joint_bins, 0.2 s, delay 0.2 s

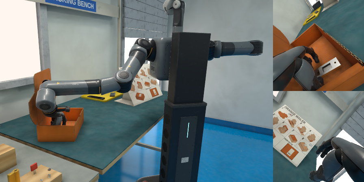R joints -67 79 58 144 124 -27 -39, 398 -267 1062, 29 30 -91, 65 64 42, 52, tips 17 12 124, 27 81 124, 6 81 125, -13 40 67. L joints -50 32 73 66 93 -95 -98, -106 677 840, 0 0 -100, -98 21 0, 25, tips 17 -18 108, 27 -75 109, 6 -44 75, -13 -40 66. Torso joints 689. Base. Camera -1120 600 1299, 93 -28 -24, -28 -96 4

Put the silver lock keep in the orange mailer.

128 129 129 128 127 128 129 139 128 128 128 128 128 128 128 128 128 128 128 128 119 122 132 159 139 127 150 90 128 129 128 128 128 128 128 128 128 128 128 128 127 128 128 128
